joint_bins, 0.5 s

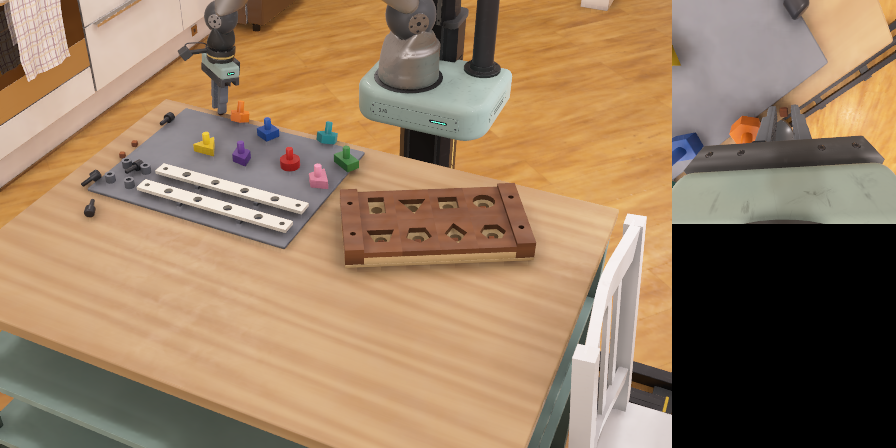R joints 49 31 -14 120 25 25 -49, 279 -391 24, 11 -6 -99, -54 -84 0, 20. Torso joints 480. Camera 1871 694 1098, -72 -35 -60, -43 90 -1

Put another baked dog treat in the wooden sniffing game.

129 129 129 128 129 127 127 24 128
